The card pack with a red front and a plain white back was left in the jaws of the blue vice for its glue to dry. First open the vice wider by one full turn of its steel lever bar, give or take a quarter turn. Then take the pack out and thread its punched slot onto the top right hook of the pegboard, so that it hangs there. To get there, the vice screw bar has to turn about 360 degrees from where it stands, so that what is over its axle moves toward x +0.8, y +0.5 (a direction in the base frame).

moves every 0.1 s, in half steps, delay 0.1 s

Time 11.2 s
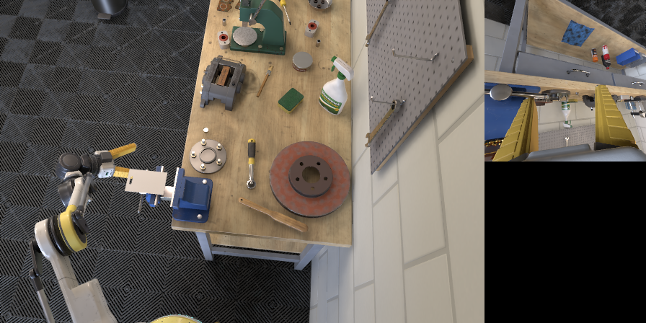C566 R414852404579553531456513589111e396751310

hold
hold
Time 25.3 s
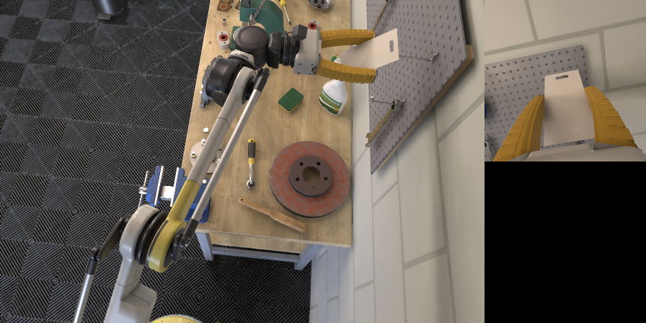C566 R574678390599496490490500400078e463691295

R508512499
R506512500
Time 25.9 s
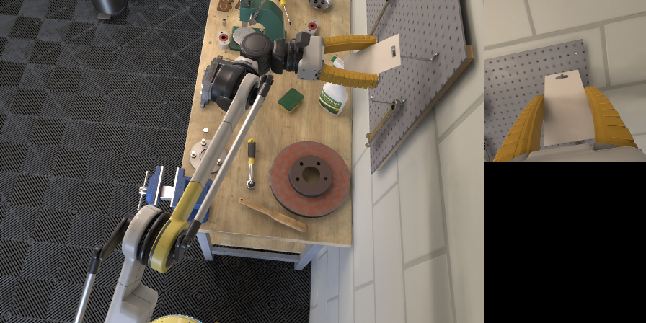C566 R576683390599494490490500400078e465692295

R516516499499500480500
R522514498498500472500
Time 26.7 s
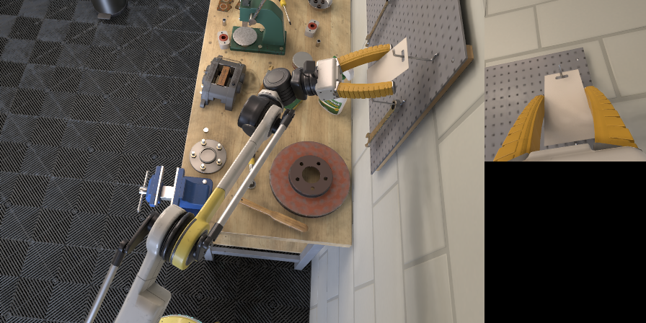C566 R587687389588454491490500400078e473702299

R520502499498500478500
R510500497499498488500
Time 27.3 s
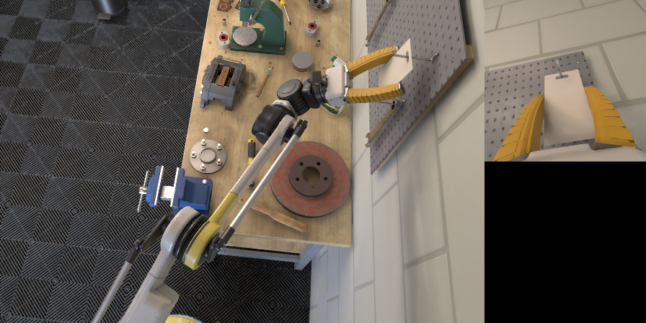C566 R591687388581443492491501400078e479710300

hold
hold
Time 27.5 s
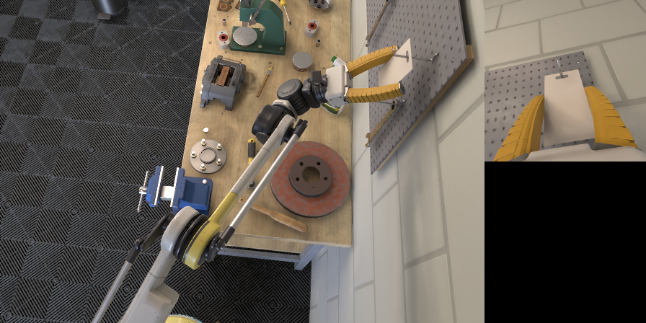C566 R591687389581442492491501400078e479710300

hold
hold
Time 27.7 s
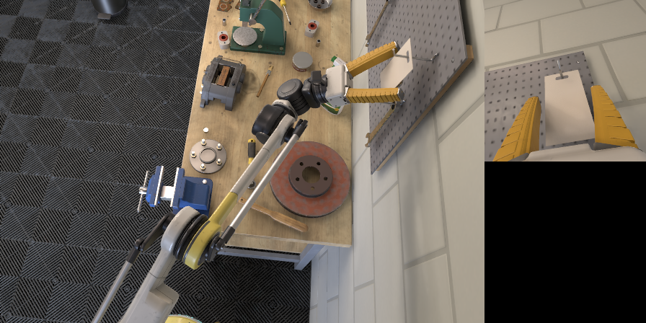C566 R591687389581442492491501400110e479710300

hold
R496500500
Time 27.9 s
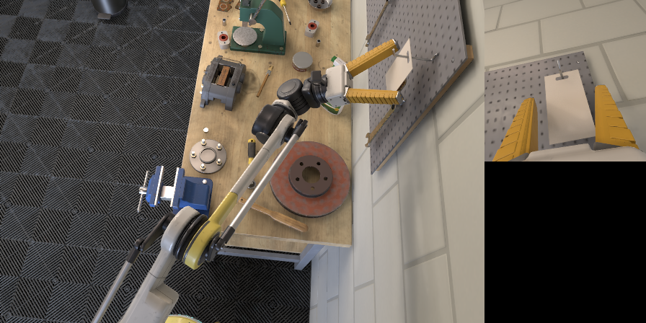C566 R591687389581442492491501400111e479710300

R482502501500500506500
R464502503501500512500
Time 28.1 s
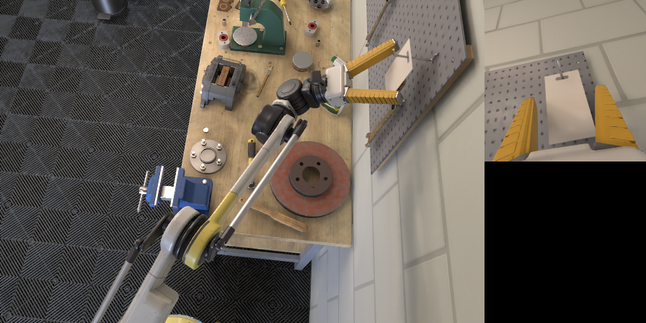C566 R589687389582443492491501400111e478709300

R438500505501500520500
R422500506502502526500
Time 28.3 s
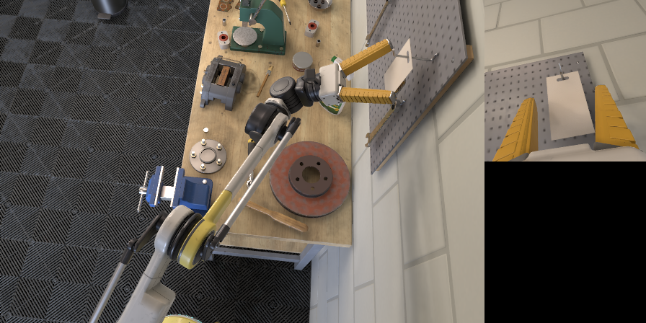C566 R584687389586449492491501400111e474703299

R416502508502502528500
R422502508502500526500
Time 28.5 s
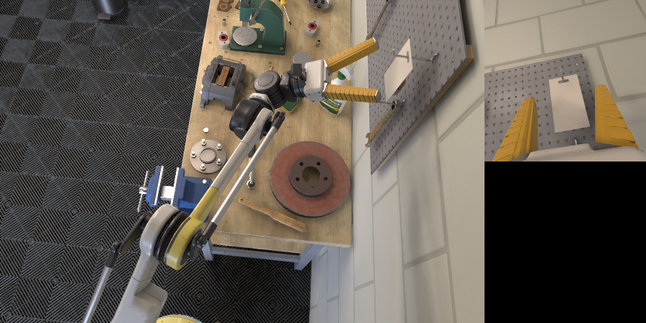C566 R577687390589455492491500400111e471699298

R444502506503500520500
R462500503503502514500
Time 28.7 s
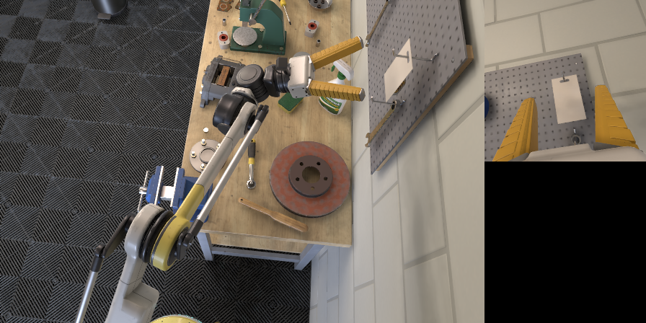C566 R568688390593465492491500400111e463692296

R484500503
R494500502
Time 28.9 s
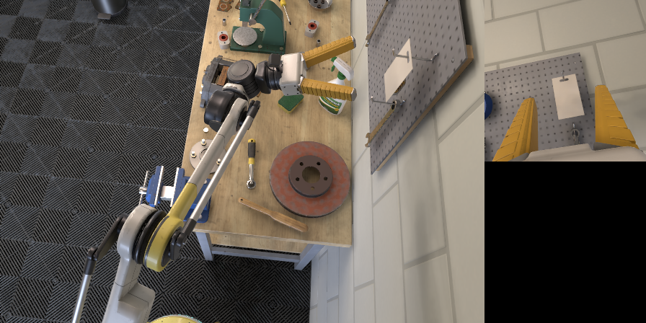C566 R566688391594467491491500400111e462691296

R500500500500500500500
hold
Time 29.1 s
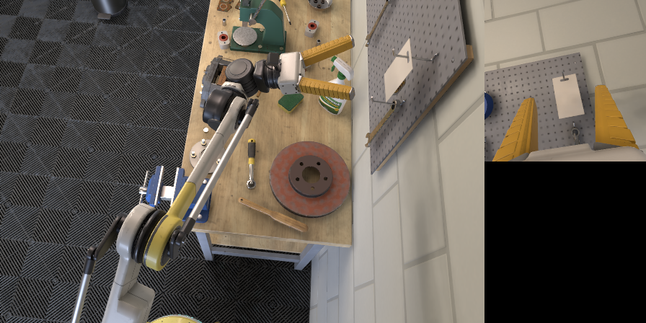C566 R566688391594467491490501400111e462691296

hold
hold
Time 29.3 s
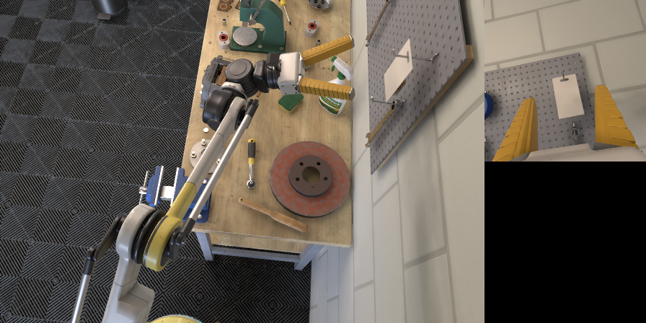C566 R566688391594467491491500400111e462691296

hold
hold
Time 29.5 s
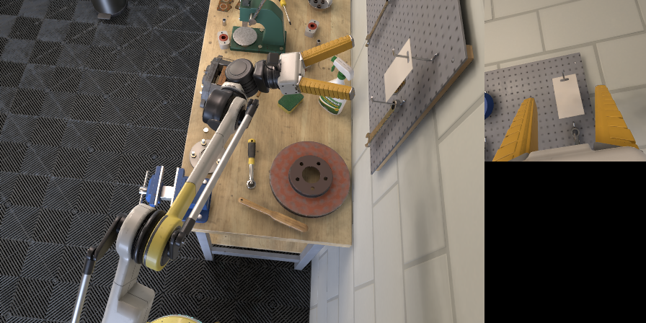C566 R566688391594467491491500400111e462691296

hold
hold
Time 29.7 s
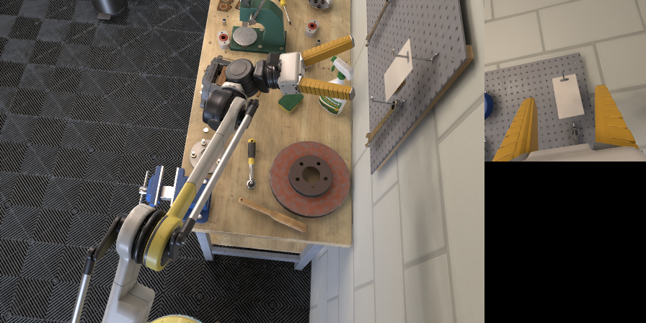C566 R566688391594467491491500400111e462691296

hold
hold
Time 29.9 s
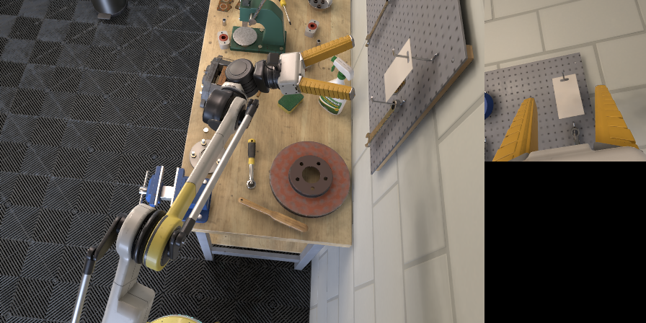C566 R566688391594467491491500400111e462691296

done
